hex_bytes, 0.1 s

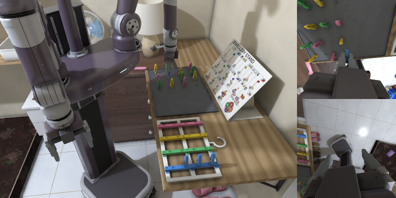R -252 531 412, 1 100 -1, -88 0 -47, 94. L 99 645 1052, 0 100 1, -21 1 -98, 11. Base. Camera 802, -2 63 77, 100 3 0

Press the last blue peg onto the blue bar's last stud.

8008008008008008000008BA8F980D7FF7FC8B7FF7800800800
